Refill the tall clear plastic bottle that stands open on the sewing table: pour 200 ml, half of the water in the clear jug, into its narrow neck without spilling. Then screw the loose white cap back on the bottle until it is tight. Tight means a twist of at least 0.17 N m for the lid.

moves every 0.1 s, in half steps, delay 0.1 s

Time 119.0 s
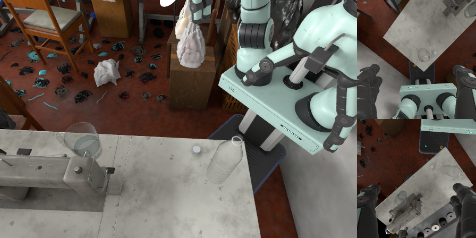C555 R497558383500600500570500428152t500408677i515590678m485590678e544528447 L553571314500600500430500572152t500592677i515409678m485409678e633529340

hold
R496504499498502499500t500504500i500497500m500497500 L501502498500502503500t500496500i500504500m500504500
R488512498497506495500t500507500i500493500m500493500 L503508497502506507500t500493500i500508500m500508500
R477526497494514488500t500509500i500490500m500490500 L503516493504512514500t500490500i500510500m500510500
R464542494491522480500t500510500i500490500m500490500 L506526489507520523500t500490500i500510500m500510500
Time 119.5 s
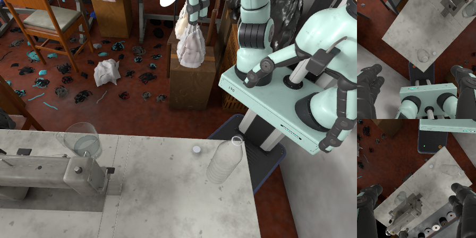C555 R494561382504600498566495425145t500416677i515583679m485583679e542529447 L553573314495600502434495575144t500585677i515418678m485418678e637528339

R449558493487530474500t500509500i500490500m500490500 L507534488509528533500t500491500i500510500m500510500
R442568492484536469500t500507499i500490499m500490499 L508538486511532537500t500493500i500510500m500510500
R438572491483538466500t500506499i500497499m500497499 L508542483513534541500t500494500i500504500m500504500
R434576493482540465500t500505500i500497500m500497500 L507544482513534544500t500494500i500504500m500504500
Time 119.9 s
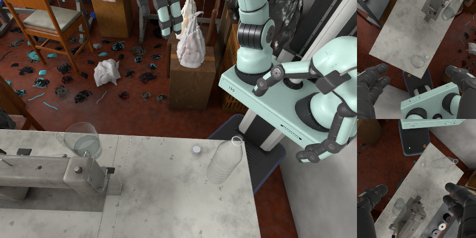C555 R484575380524596485543476413122t500426677i515571678m485571678e532534445 L554581311472595513456476586122t500574677i515429678m485429678e655526336

R434576493482540465500t500501502i500495501m500495501 L508546481513534544500t500500501i500504500m500504500
R438574494481540467500t500497500i500498500m500498500 L509544482513534541500t500504500i500500499m500500499
R439572492482538468500t500500499 L509544482511532540500t500501500i500501500m500501500
R442570492484536469500t500504500i500498500m500498500 L507542482510530539500i500501500m500501500
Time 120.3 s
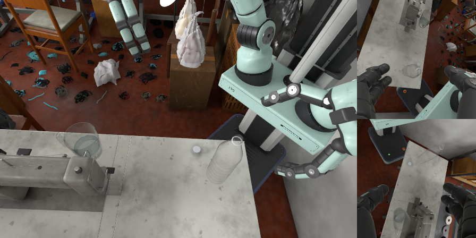C555 R471590378540585465509458409120t500426677i515569678m485569678e521542444 L555590308451582530488459590121t500574677i515431678m485431678e664527333

R445566495484536472500t500511501i500493501m500493501 L507540482511530537500t500490501i500508501m500508501
R447566496484534472500t500501500i500501500m500501500 L507540482512530536500t500498499i500501500m500501500
R448566494484534472500 L505542484512530536500t500499499i500498500m500498500
R448566491485534470500 L504542483510530536500
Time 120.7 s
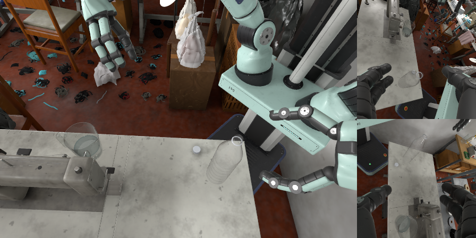C555 R460604376546571446477451416114t500431677i515567679m485567679e511551445 L556598305440564548519453586114t500570677i515434678m485434678e663530326

R447568493485536470500 L504542483510530536500
R444570493484538469500 L504544483511530537500
R442574492482540468500 L502546481513534538500
R441578491483540466500 L502550481513536541500
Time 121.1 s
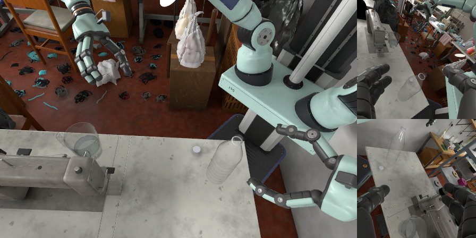C555 R448618374544553428445452432118t500429677i515569678m485569678e501562447 L556607302439543566550457575116t500570677i515432678m485432678e655538312

R441580491483540466500 L502552481515536543500
R443578491482540468500 L503556484513534541500
R445574492482540468500 L500564487511532540500
R448570491484538469500 L499570492511532537500e456608421
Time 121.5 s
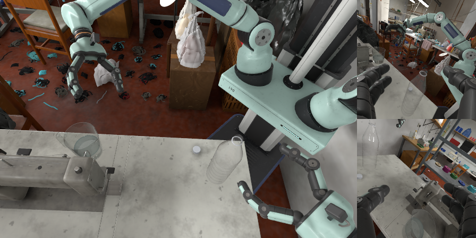C555 R435634371532534412418463456118t500429677i515569678m485569678e493575449 L557618299448520583578471555116t500570677i515432678m485432678e647557293

R452566492485536470500e477546500 L499578494511530534500
R456562491486534473500 L497580497511528532500
R455564492486534473500 L498580499509526530500
R452568490485536470500 L497576500509524528500
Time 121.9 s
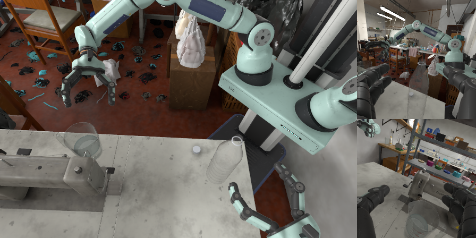C555 R425647369515520403404479481118t500429677i515569678m485569678e488585449 L557634298465503594593489535116t500570677i515432678m485432678e639582279

R452568490485536470500 L497564500507520523500
R458558492487532474500 L497544500505512517500
R469542493491524480500 L500524500504506508500
R481526495494516488500
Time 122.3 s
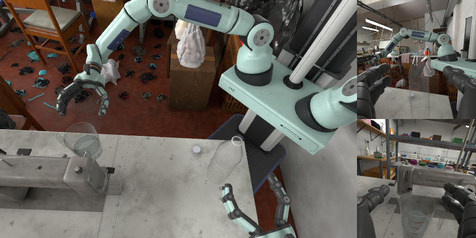C555 R415659367497510401400497503118t500429677i515569678m485569678e485595449 L557644298475495597597500525116t500570677i515432678m485432678e635600274

R491516495498510493500
R497506497
hold
hold
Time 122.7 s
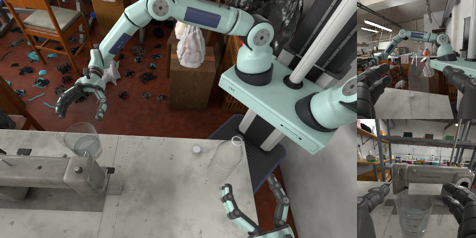C555 R414661367493509401400500507118t500429677i515569678m485569678e485596449 L557644298475495597597499525116t500570677i515432678m485432678e635600274

hold
R501506498
R500518497 L500500500
R499538494
R499556492
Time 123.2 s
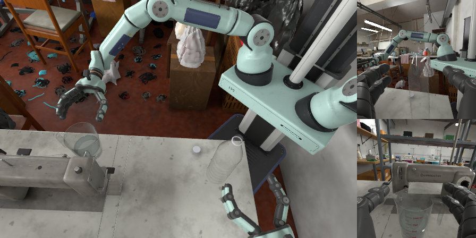C555 R414665366493509401400500507118t500429677i515569678m485569678e484600448 L557644298475495597597499525116t500570677i515432678m485432678e635600274

R500572490
R500582487497500500500
R500584484
R498580483
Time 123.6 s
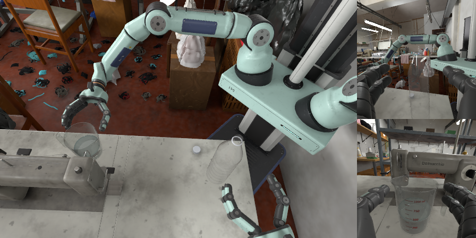C555 R414681363493508401400500507118t500429677i515569678m485569678e482615446 L557644298475495597597499525116t500570677i515432678m485432678e635600274

R499560476
R498540468
R497522462
R498516465
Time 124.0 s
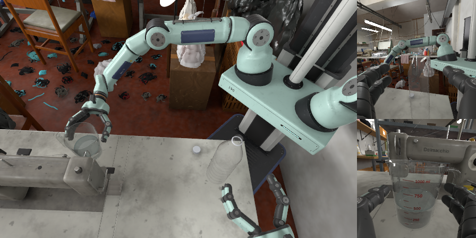C555 R413691357493508401400500507118t500429677i515569678m485569678e483626442 L557644298475495597597499525116t500570677i515432678m485432678e635600274

R498510473
R498504483
R499500492
R500500497
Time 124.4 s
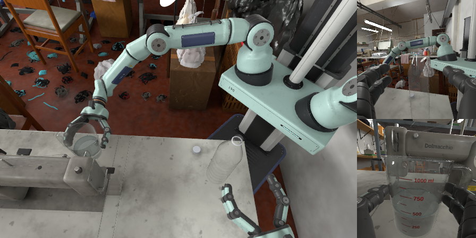C555 R413693353493508401400500507119t500428677i515569678m485569678e483629440 L557644298475495597597499525116t500570677i515432678m485432678e635600274

Rt500501500
Ri500499500m500499500
Ri500495500m500495500
Ri500492500m500492500
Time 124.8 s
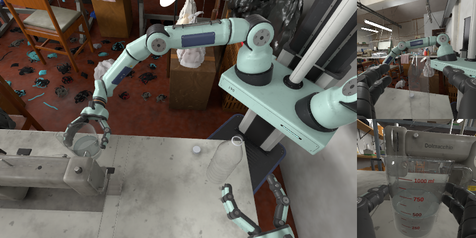C555 R413693353493508401400500507117t500428677i515568678m485568678e483629440 L557644298475495597597499525116t500570677i515432678m485432678e635600274

Ri500490500m500490500
Ri500498500m500489500
Rt500506500i500498500m500499500
Rt500517502i500492501m500494501
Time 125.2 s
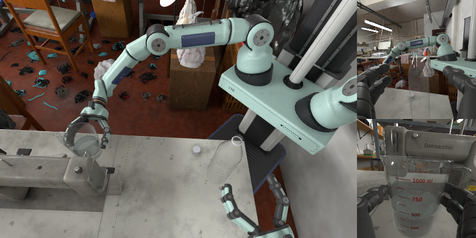C555 R413693353493508401400500507112t500428676i515563678m485561678e483629440 L557644298475495597597499525116t500570677i515432678m485432678e635600274

Rt500526501i500484501m500487501
Rt500526500i500482500m500484500
Rt500527499i500479499m500480499
hold
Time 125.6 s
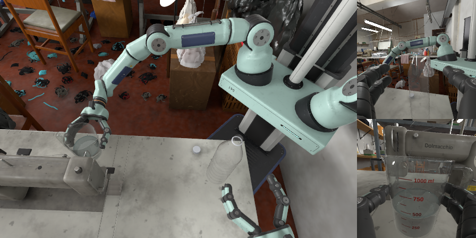C555 R413693353493508401400500507109t500431677i515563678m485561678e483629440 L557644298475495597597499525116t500570677i515432678m485432678e635600274

Rt500526500
Ri500480500m500481500
R500498500
R500490500e502484494
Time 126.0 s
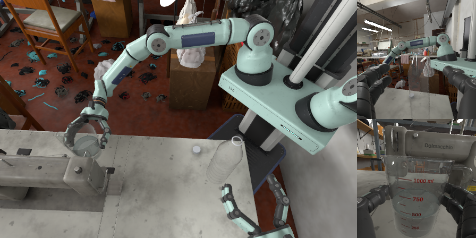C555 R413693353493508401400500507109t500431677i515563678m485561678e483629439 L557644298475495597597499525116t500570677i515432678m485432678e635600274

R500476500
R500450500
R500428500
R503412500
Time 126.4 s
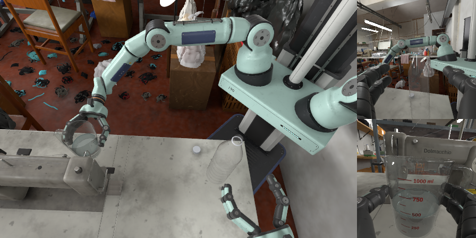C555 R413684353493508401400500507109t500431677i515563678m485561678e483620440 L557644298475495597597499525116t500570677i515432678m485432678e635600274

R508406499
R523410500500496503500
R542420503501492506500 L502500501499500502500
R563434504501490506500
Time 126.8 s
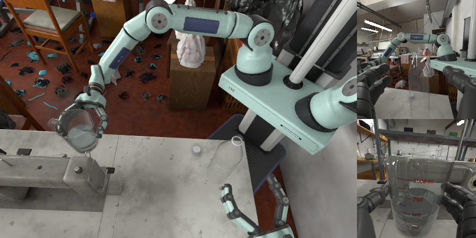C555 R418667353494509401400498506109t500431677i515563678m485561678e484601442 L557644298475495597597500525116t500570677i515432678m485432678e635600274

R582444504499488507500
R596452505498484509500
R603456506500482510500e524430514
R606460505501482508500
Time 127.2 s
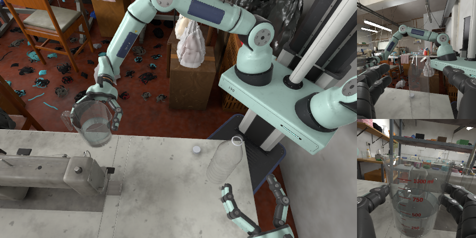C555 R437656355502509400400492497109t500430677i515563678m485561678e489583447 L557644298475495597597500525116t500570677i515432678m485432678e635600274

R607458501500482510500
R603460496500482510500
R601462489498482509500 L500498500
R598464476497482510500
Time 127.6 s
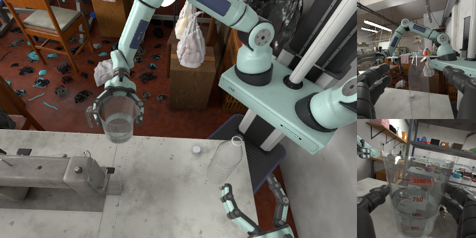C555 R459648354513509401402485486109t500430677i515563678m485561678e496570450 L557644298475495597597500525116t500570677i515432678m485432678e635600274

R592468466497482513500
R586470454497482513500
R585470442497482513500
R581474431497482513500
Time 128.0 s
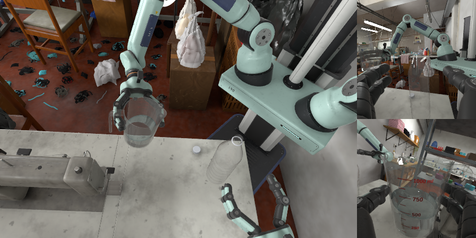C555 R478642345523509403406476475109t500430677i515563678m485561678e500563448 L557644298475495597597500525116t500570677i515432678m485432678e635600274

R577474423496482515500
R572476420496484515500
R572476417496484517500
R572476420496486517500
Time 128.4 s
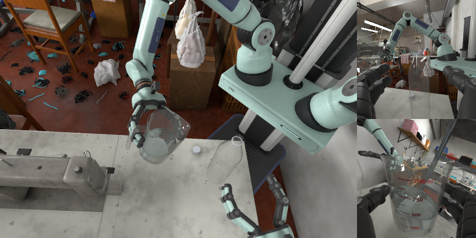C555 R494637328534510406413465465109t500430677i515563678m485561678e502561439 L557644298475495597597500525116t500570677i515432678m485432678e635600274

R572476427495486516500
R570478448493488518500e518486465
R568476470492490522500
R566476494490492525500
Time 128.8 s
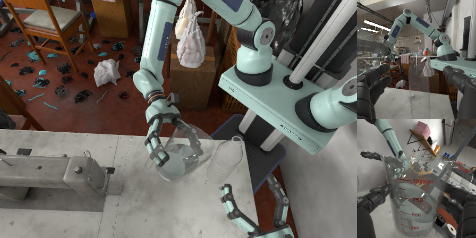C555 R509633317541511409423451459109t500430677i515562678m485561678e506558432 L557644298475495597597500525116t500570677i515432678m485432678e635600274

R562478512489494527500
R552482519490496522500
R543484517492496519500
R528490513494496513500
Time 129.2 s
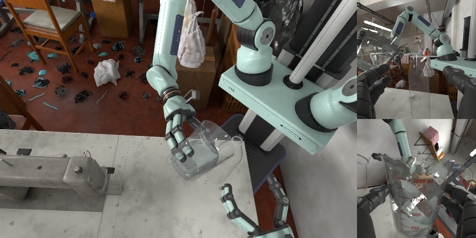C555 R521629319542511410433436461109t500430677i515562678m485561678e510553436 L557644298475495597597500525116t500570677i515432678m485432678e635600274

R519492508497496507500
R509496505497498503500
hold
hold
